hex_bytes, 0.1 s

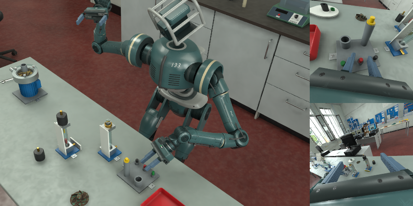R -287 702 1515, -23 8 -97, -96 11 24, 110. L 13 1108 972, -74 58 -35, -42 1 91, 36. Base. Camera 1151, 3 62 79, 100 -5 0

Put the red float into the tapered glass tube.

800800800800800800000800800800800800800FFF800800800
